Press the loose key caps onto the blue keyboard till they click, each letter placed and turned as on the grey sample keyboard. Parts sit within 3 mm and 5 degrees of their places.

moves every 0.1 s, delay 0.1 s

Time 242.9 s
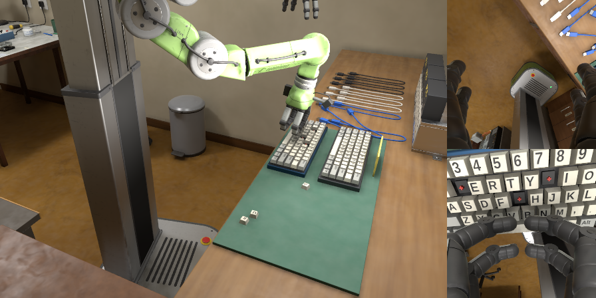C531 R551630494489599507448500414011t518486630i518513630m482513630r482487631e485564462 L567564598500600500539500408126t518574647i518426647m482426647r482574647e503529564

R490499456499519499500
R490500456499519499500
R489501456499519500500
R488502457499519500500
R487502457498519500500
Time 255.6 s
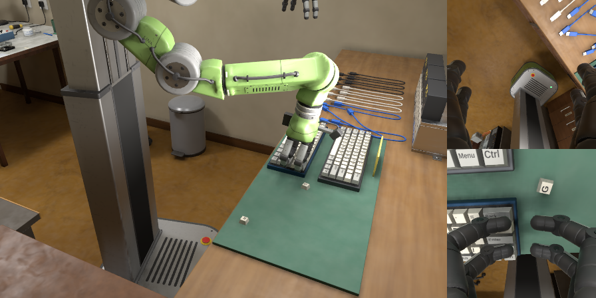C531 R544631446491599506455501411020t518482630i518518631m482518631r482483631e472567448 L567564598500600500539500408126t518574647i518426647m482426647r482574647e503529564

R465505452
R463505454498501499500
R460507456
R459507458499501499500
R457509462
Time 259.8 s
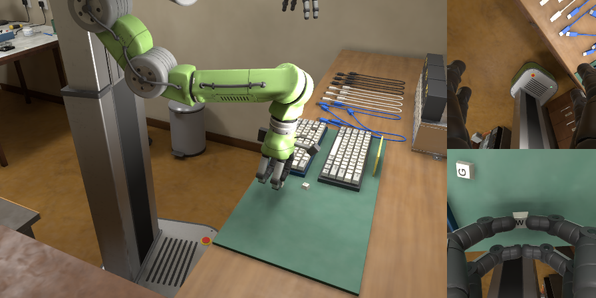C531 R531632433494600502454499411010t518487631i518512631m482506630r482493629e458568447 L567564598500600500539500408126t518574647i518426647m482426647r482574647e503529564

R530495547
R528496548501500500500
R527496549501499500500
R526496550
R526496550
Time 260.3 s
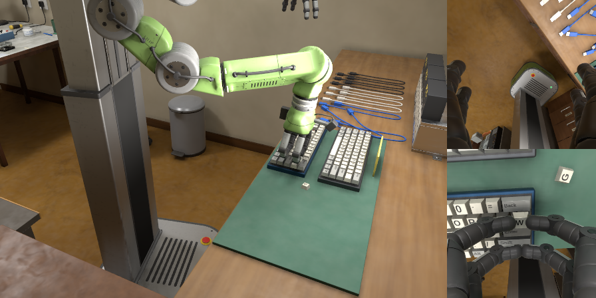C531 R546630458492600502455498411010t518487631i518512631m482506630r482493629e473567451 L567564598500600500539500408126t518574647i518426647m482426647r482574647e503529564

R524497550501499500500
R523498550
R522498552
R521499552
R519500550501499499500
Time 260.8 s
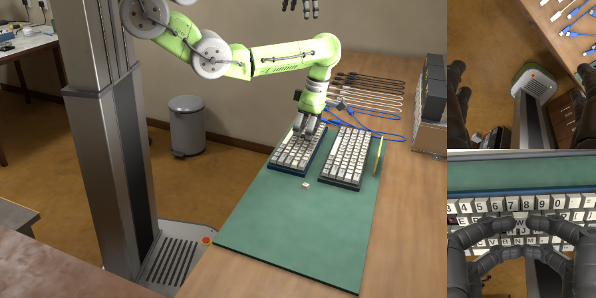C531 R559629485492600501456498410009t518487631i518512631m482506630r482493629e489562460 L567564598500600500539500408126t518574647i518426647m482426647r482574647e503529564

R517500547
R512501536501499500500
R506503524
R502508511
R500511503
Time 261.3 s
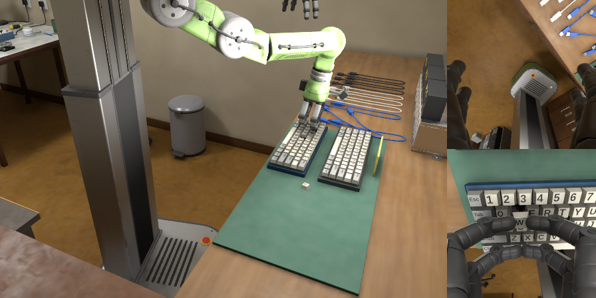C531 R566630505491600501458497409009t518487631i518512631m482506630r482493629e501554472 L567564598500600500539500408126t518574647i518426647m482426647r482574647e503529564

R498508499
hold
hold
hold
R500499499t500502499i500495497m500498499r500502499
R501499499t500501500i500498499m500499500r500501500
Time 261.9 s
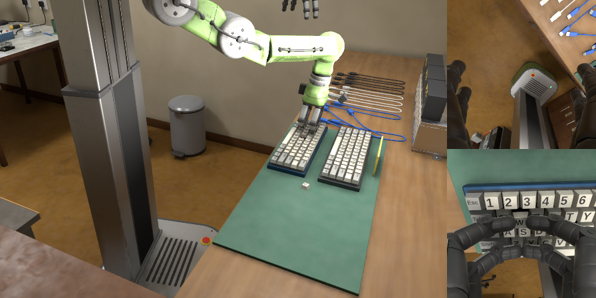C531 R566633505491600502458498409009t518487631i518512631m482506630r482493629e502554473 L567564598500600500539500408126t518574647i518426647m482426647r482574647e503529564

Rt500499500i500501500m500501500r500499500
Rt500499500i500502500
R498500499t500497500i500503501m500502500r500498500
Rt500497500i500504500m500507500r500493500
Rt500499500i500502500m500507501
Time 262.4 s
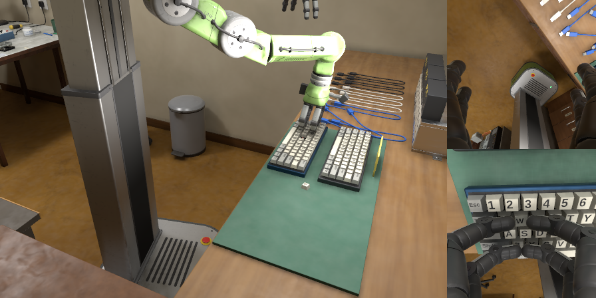C531 R566633505491600502458498409012t518486631i518514631m482507630r482492630e503553473 L567564598500600500539500408126t518574647i518426647m482426647r482574647e503529564

Ri500501499
Rm500503501r500497501
Rm500502500
hold
R498499498
hold
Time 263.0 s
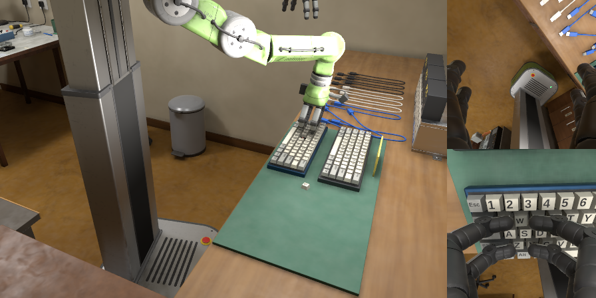C531 R566633505491600502458498409015t518485631i518515631m482515631r482485630e503553473 L567564598500600500539500408126t518574647i518426647m482426647r482574647e503529564

hold
hold
R499495500t500504499i500497500m500497500r500503500
R499492500t500506499i500495500m500495500r500505500
R497493500502500501500i500495500
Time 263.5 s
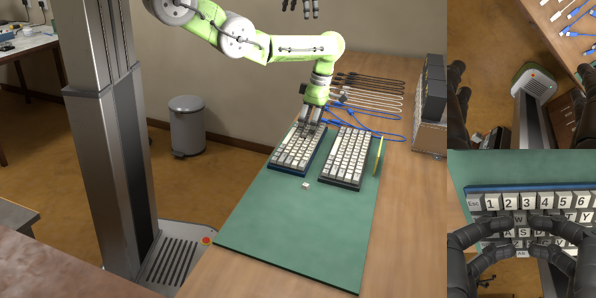C531 R566632505491600502458498409012t518486631i518514631m482514630r482486631e502554473 L567564598500600500539500408126t518574647i518426647m482426647r482574647e503529564

R495496501504500503500t500500499i500499499m500499499r500501499
R496499500503500503500t500501499i500496498m500496498r500504498
Rt500498500i500499500m500499500r500501500
R499501499t500501500i500496499m500497499r500504499
Rt500503499i500494498m500495498r500505498
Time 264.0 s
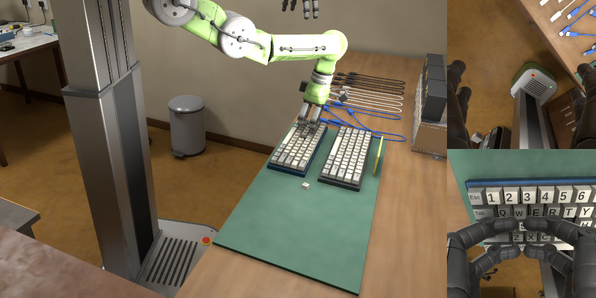C531 R565631505488599506458500409005t518489630i518510630m482510630r482491630e503553472 L567564598500600500539500408126t518574647i518426647m482426647r482574647e503529564

R498501499t500500501i500500501m500500501r500500501
Rt500502499i500498499m500498499r500502499
Rt500500501i500503502m500502502r500497502
R499499500r500498501
hold
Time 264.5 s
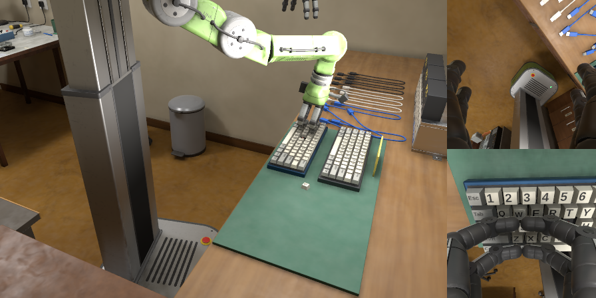C531 R565632505488599506458500409001t518491630i518508630m482508630r482492630e503553472 L567564598500600500539500408126t518574647i518426647m482426647r482574647e503529564

hold
R499500499
R499501499501501501500
R499507499
R499512499
R498510499
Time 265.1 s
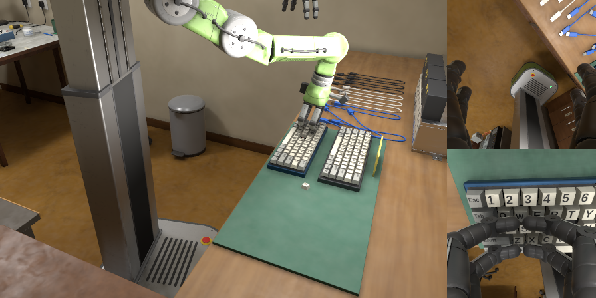C531 R565633505487599506457500410002t518491630i518509630m482509631r482491630e504553472 L567564598500600500539500408126t518574647i518426647m482426647r482574647e503529564

R497506499
R497498499t500498503
R497489498i500501503
R498489499
hold
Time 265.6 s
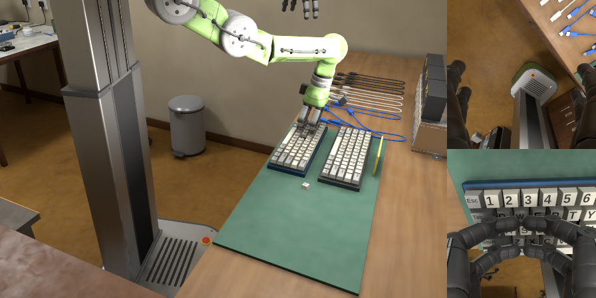C531 R565633505487599506457500410003t518491631i518509631m482509631r482491630e503553472 L567564598500600500539500408126t518574647i518426647m482426647r482574647e503529564

Rt500500499i500500499
hold
R498498497500499500500t500498499i500502499m500503500r500497500
R496496488500493499500t500492500i500508500m500508500r500492500
R493494477499488499500m500508500r500492500
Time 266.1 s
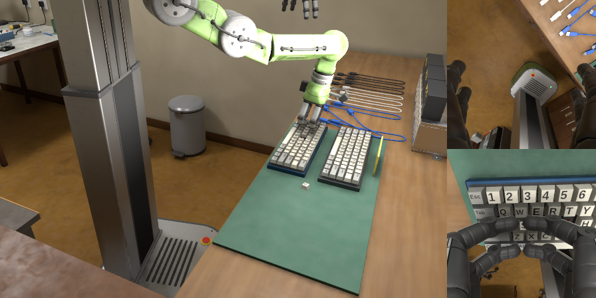C531 R565631505487599506457500410004t518490630i518510630m482510631r482490630e503553472 L567564598500600500539500408126t518574647i518426647m482426647r482574647e503529564

R489494464499485499500t500494500
R486495454499484498500i500503500m500503500
R485497450500484498500
R485499449500484499500
R486500450499484499500
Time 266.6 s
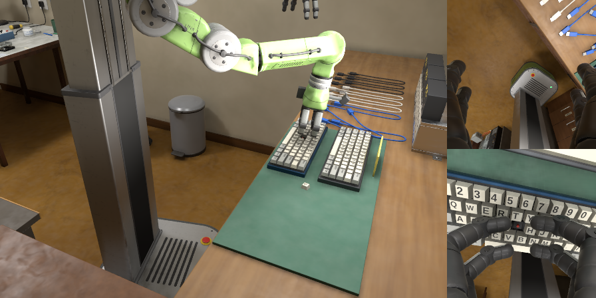C531 R560629487490599503481501402020t518482630i518518631m482517631r482483631e493560462 L567564598500600500539500408126t518574647i518426647m482426647r482574647e503529564

R486501450499484499500
R487502450499484499500
R486503450499484499500
R486504450499484499500
R486504450499484499500
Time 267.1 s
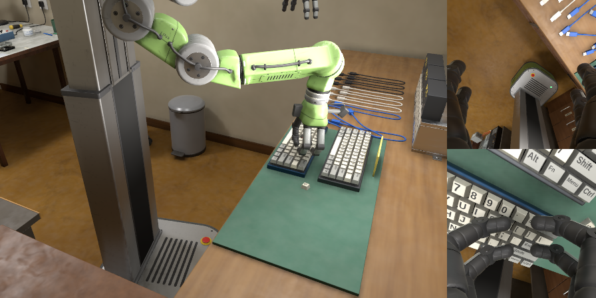C531 R553629461492600500510501401020t518482630i518518631m482518631r482483631e482563453 L567564598500600500539500408126t518574647i518426647m482426647r482574647e503529564

R487504451500484499500
R489505454500484499500
R491507465500484499500
R494510476500485499500
R496514488499490499500
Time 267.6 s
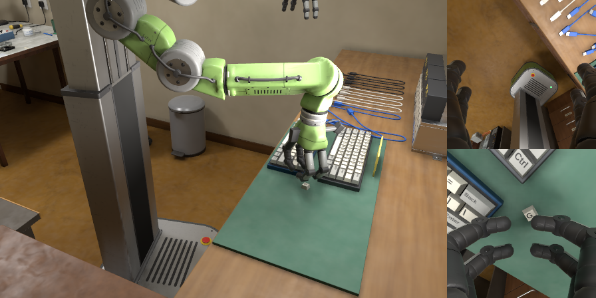C531 R548632438494600499538501408020t518482630i518518631m482518631r482483631e475564447 L567564598500600500539500408126t518574647i518426647m482426647r482574647e503529564

R499517495
R500511500
R499504500
hold
hold
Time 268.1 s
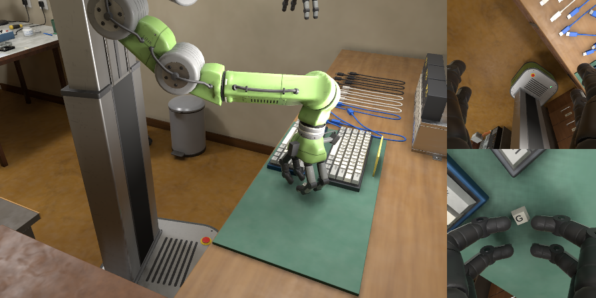C531 R547638435495600497546500411020t518482630i518518631m482518631r482483631e474566446 L567564598500600500539500408126t518574647i518426647m482426647r482574647e503529564

R499503500t500504500i500497500m500497500r500503500
R499506501t500506500i500495500m500495500r500505500
Rt500506500m500495500
Rt500504500i500495500m500495500r500505500
R500499499t500500501i500498500m500495500r500505500
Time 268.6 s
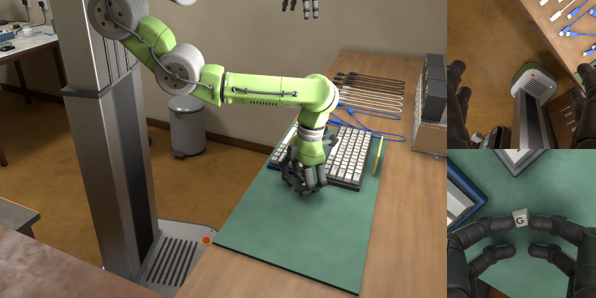C531 R547640435495600497546500411011t518487630i518514631m482514631r482486631e474566446 L567564598500600500539500408126t518574647i518426647m482426647r482574647e503529564

Rt500498500i500500499m500495500r500505500
Ri500500499m500495500r500505500
Rm500495500r500505500
Rt500501499i500498499m500499499r500501499
Rt500504498i500495498m500497497r500503497
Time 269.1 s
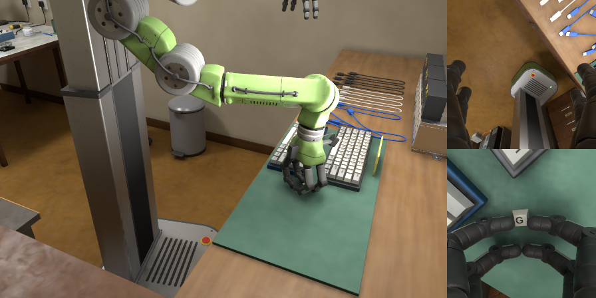C531 R547640435495600497546500411012t518486631i518514630m482507631r482493631e474566446 L567564598500600500539500408126t518574647i518426647m482426647r482574647e503529564

Rt500506500i500495501m500497500r500503500
Rt500501500i500500501m500499500r500500501
Rt500502499i500497498m500497499r500503499
Rt500502498i500495496m500496497r500504497
R499498500t500503498i500494497m500495497r500505497
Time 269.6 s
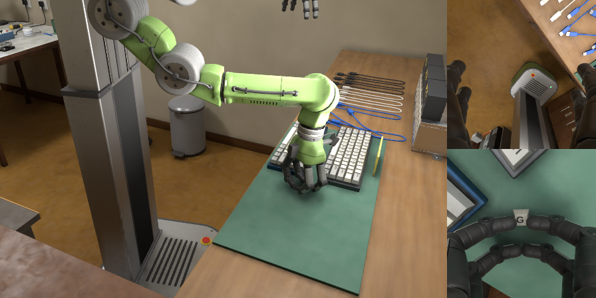C531 R547639435495600497546500411009t518488631i518513631m482507631r482493631e474566446 L567564598500600500539500408126t518574647i518426647m482426647r482574647e503529564

R499494500
R499492499
R499492499
R498495499
R499497500
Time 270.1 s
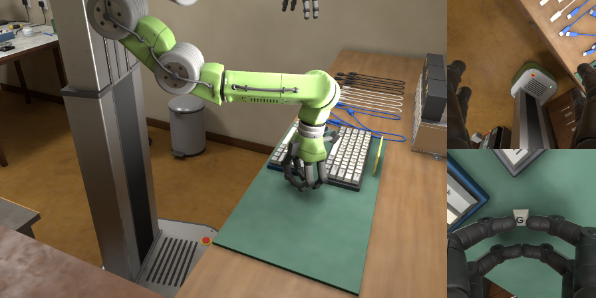C531 R547637435495600497546500411009t518488630i518513631m482506630r482494630e474566446 L567564598500600500539500408126t518574647i518426647m482426647r482574647e503529564

hold
hold
hold
hold
R499496499
R499491501501502500500
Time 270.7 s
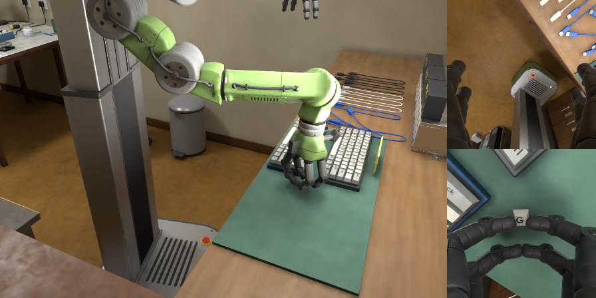C531 R548637435495600497546500411009t518488630i518513631m482506630r482494630e474565446 L567564598500600500539500408126t518574647i518426647m482426647r482574647e503529564

R500484510501508500500
R500480521500514500500
R502484534499517500500
R503493543500518501500
R505497547500518501500
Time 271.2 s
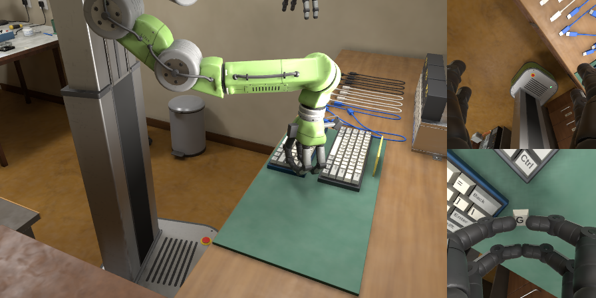C531 R548629443495600498531500405009t518488630i518513631m482506630r482494630e474564448 L567564598500600500539500408126t518574647i518426647m482426647r482574647e503529564

R505498547500518500500
R505498547501518500500
R505498547501518500500
R505498547501519500500
R505498546500519500500
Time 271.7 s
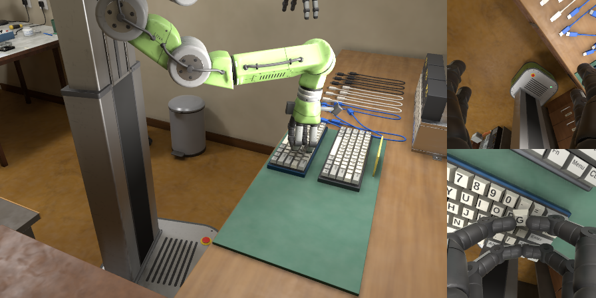C531 R551629468494600499498499400009t518488630i518513631m482506630r482494630e479564455 L567564598500600500539500408126t518574647i518426647m482426647r482574647e503529564

R505499545501518500500
R505501542501518500500
R504503533501518500500
R503505522501517500500
R501509511501511499500
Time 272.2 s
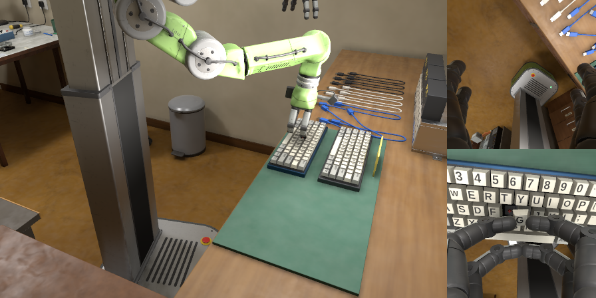C531 R554629490493600501466499406009t518488630i518513631m482506630r482494630e486563463 L567564598500600500539500408126t518574647i518426647m482426647r482574647e503529564

R500511503
R499508499
hold
hold
hold
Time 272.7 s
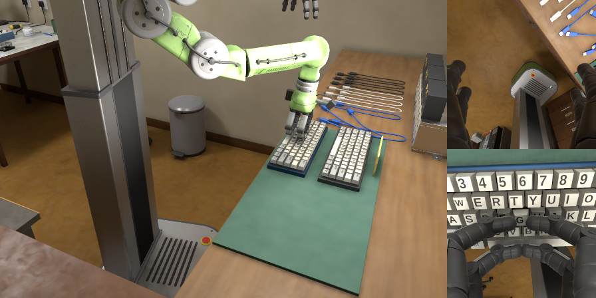C531 R555633493494600502457499410009t518488630i518513631m482506630r482494630e487563464 L567564598500600500539500408126t518574647i518426647m482426647r482574647e503529564

R498500499500500501500t500502499i500497498m500498499r500502499
R498500499500500502500t500501500i500499500m500499500r500501500
Rt500499500i500501500m500501500r500499500
Rt500498500i500502500m500502500r500498500
Rt500497500i500503500m500503500r500497500
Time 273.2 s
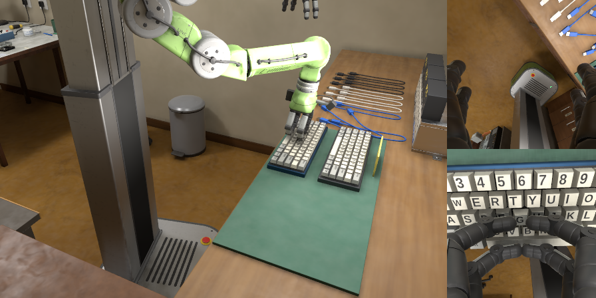C531 R554633493492600502457499410009t518487631i518513631m482507631r482493631e488563464 L567564598500600500539500408126t518574647i518426647m482426647r482574647e503529564

Rt500496500i500504500m500508500r500493500
Rt500499500i500501500r500493500
hold
Rt500505500i500497500m500497500r500503500
R499496500t500506500i500495500m500495500
